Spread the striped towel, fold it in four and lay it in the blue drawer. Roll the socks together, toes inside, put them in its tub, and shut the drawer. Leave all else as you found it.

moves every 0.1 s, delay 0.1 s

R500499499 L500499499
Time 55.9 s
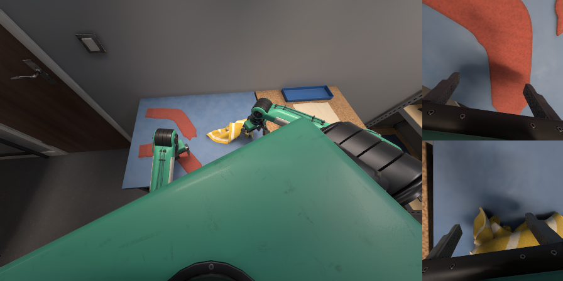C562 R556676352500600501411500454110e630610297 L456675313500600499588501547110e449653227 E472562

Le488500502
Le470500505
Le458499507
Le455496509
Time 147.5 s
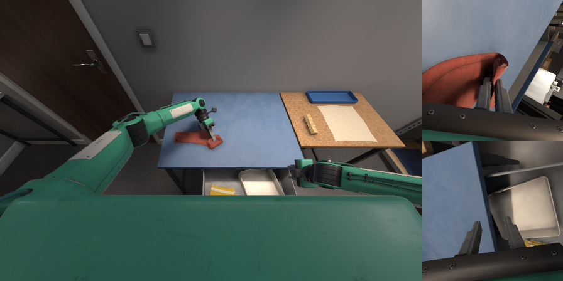C558 R596665308500592539500539408038e661565244 L503677359546563437537422449016e432606321 E500557

L496495503
L494493504502500502503
L488485513505500504500e492484508
L484477520509500507505
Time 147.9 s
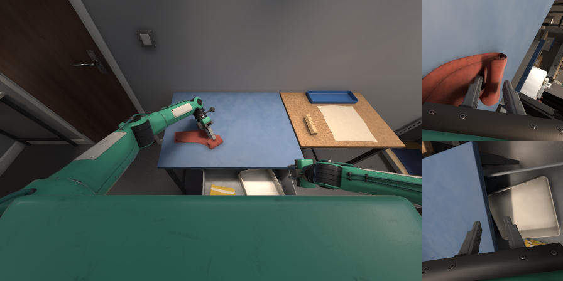C558 R596665308500592539500539408038e661565244 L501675362546563438537423449036e431603323 E500557

L491479511516500512500
L501487495522500516505
L508492485525500518500
L511494482527500519504
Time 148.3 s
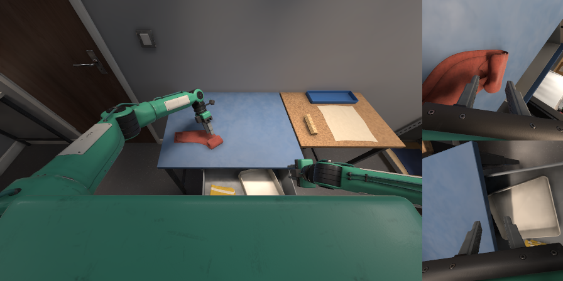C558 R596665308499592539500539408038e661565244 L499668364531585457550447432046e418592326 E500557

L512494481528500520500
L513493481528500520505e514466513
L513492481528500520500
L511491482526500519500
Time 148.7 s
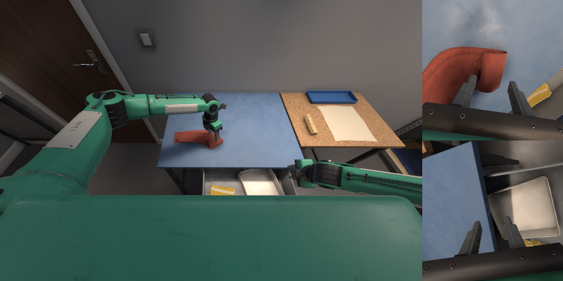C558 R596665308499592539500539408038e661565244 L505665357503600496559495419055e422578331 E500557

L507493488517500512500
L502496496507499505500
L498499500501499501500
hold
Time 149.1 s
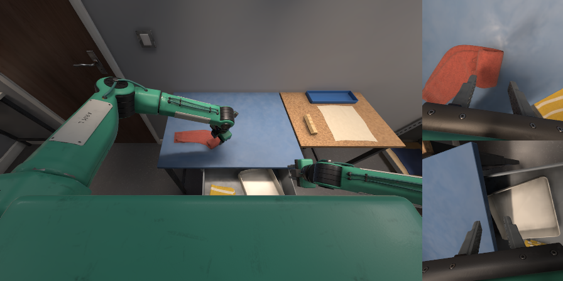C558 R595665308499592539500539408038e661565244 L507663353488598517558521421055e428575333 E500557

L498501499
L496515503500501500500
L493531508500502500500
L493534506
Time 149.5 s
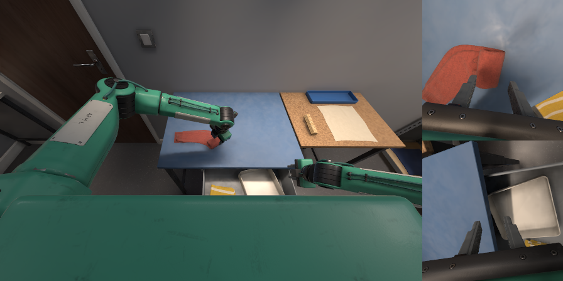C558 R596665308499592539500539408038e661565244 L507666354488598517558520421055e428576332 E500557

L497525503e506513497
L499520499
L500518498500500500487
L498512500
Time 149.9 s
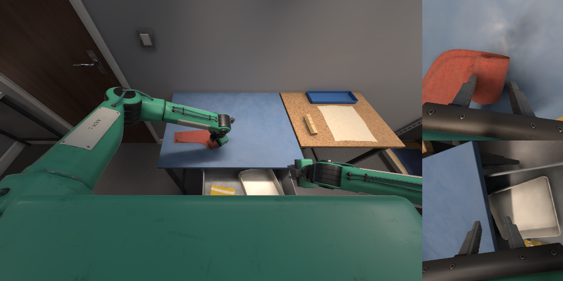C558 R596666308500592539500539408038e661565244 L505680356488598516557520420054e431585330 E500557

L497504503500500500483
L496501503
L496501502500500500490
L495502503500500500490
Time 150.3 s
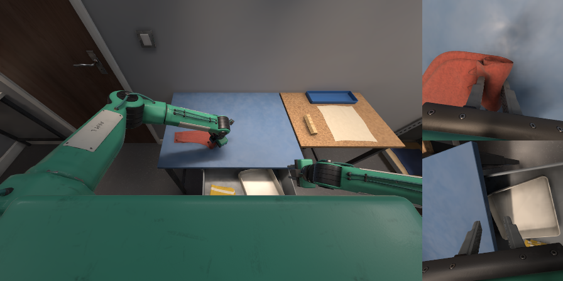C558 R596666308500592539500539408038e661565244 L505681357488598516557520420020e430585330 E500557

L496502503500500499491
L495502504500500499491
L495501503499500499494
L496491502494496495494
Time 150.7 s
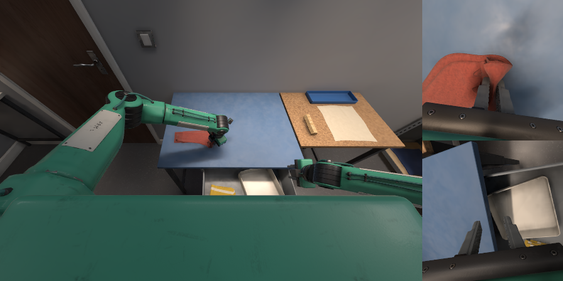C558 R596666308499592539500539408038e661565244 L504681359489598517557520420012e429585330 E500557

L496478502488492490495
L493472503483489486495
L491474503482487483495e468501494
L489482504481485480500e466509490
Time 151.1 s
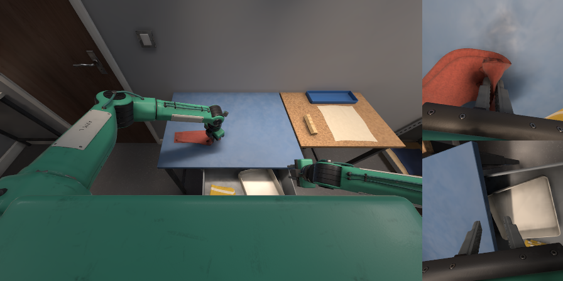C558 R596666308499592539500539408038e661565244 L501673360503600497567496426009e417584328 E500557

L487490505481485478500
L486497506482484478500
L486501506484483477500
L486506506486483477500
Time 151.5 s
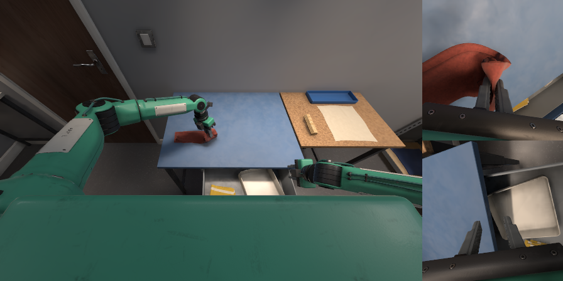C558 R596665308499592539500539408038e661565244 L496669363536590476574457449009e404593321 E500557

L485511507487483477500
L487514506489485478500
L488515505492487480515
L492509503496492488508
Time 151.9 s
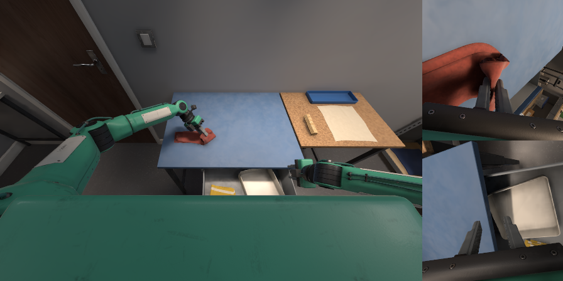C558 R596665308500592539500539408038e661565244 L491674366565571473566429473009e398604313 E500557

L494501501499497495524
L495495501500500499500e499496502
L493494501500500501527
L484485504501500505500
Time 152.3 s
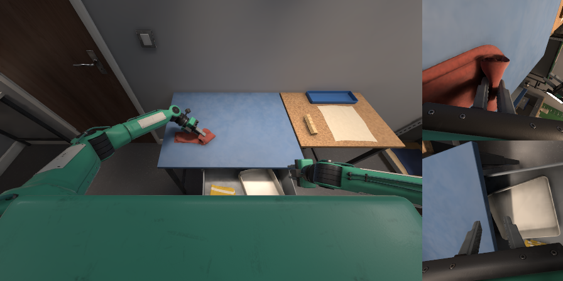C558 R596666308499592539500539408038e661565244 L488675367574562476559422480035e396608310 E500557

L475477506503500510506
L484477504506500518500
L502487497509500526507
L517492493510501531500
